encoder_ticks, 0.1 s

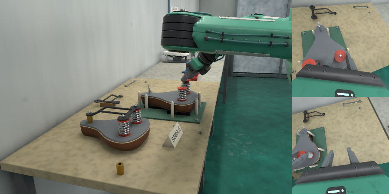R joints 97 63 -92 138 -122 80 77, 514 -245 191, 61 1 -79, 2 -100 0, 46. L joints 97 18 -102 120 -133 75 91, 535 -57 140, 62 -24 -74, -36 -93 0, 38. Torso joints 590. Base. Camera 283 1029 414, 37 -88 -31, -93 -38 -3
3154,2767,996,3621,662,2963,2924,46,3146,2251,891,3414,538,2903,3080,38,590,0,0,2048

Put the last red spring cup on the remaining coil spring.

3154,2767,996,3621,662,2964,2924,46,3142,2252,888,3415,533,2902,3082,28,590,0,0,2048
